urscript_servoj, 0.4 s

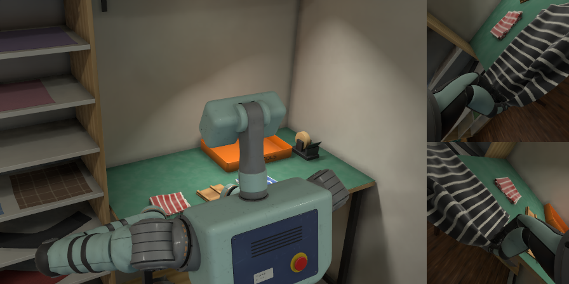R joints 50 47 -59 125 62 -109 114, 431 -121 22, -11 1 -99, 99 -1 -11, 0, tips 11 28 104, 17 37 104, 4 38 104. L joints 58 51 -68 125 63 -104 118, 430 120 21, -11 0 -99, -99 1 11, 0, tips 12 -28 104, 17 -39 104, 3 -43 103. Torso joints 196. Base. Camera -703 543 1013, 78 -44 -44, -48 -88 2
servoj([0.8762, 0.8265, -1.0255, 2.1854, 1.0895, -1.9053, 1.9817]) # right
rq_move(255) # right
set_thumb([0.011, 0.028, 0.104]) # right
set_index([0.017, 0.037, 0.104]) # right
set_middle([0.004, 0.038, 0.104]) # right
servoj([1.0149, 0.8879, -1.1878, 2.1898, 1.0948, -1.8085, 2.0508]) # left
rq_move(254) # left
set_thumb([0.012, -0.028, 0.104]) # left
set_index([0.017, -0.039, 0.104]) # left
set_middle([0.003, -0.043, 0.103]) # left
set_torso([0.196])
set_base([0.000, 0.000, 0.0000])

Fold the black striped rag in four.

servoj([0.8761, 0.8239, -1.0252, 2.1747, 1.0825, -1.8953, 1.9719]) # right
set_thumb([0.014, 0.044, 0.098]) # right
set_index([0.016, 0.028, 0.100]) # right
set_middle([0.004, 0.036, 0.102]) # right
servoj([1.0148, 0.8843, -1.1873, 2.1797, 1.0905, -1.8013, 2.0426]) # left
rq_move(255) # left
set_thumb([0.014, -0.042, 0.099]) # left
set_index([0.016, -0.028, 0.099]) # left
set_middle([0.004, -0.043, 0.102]) # left
set_base([0.000, 0.000, 0.0001])
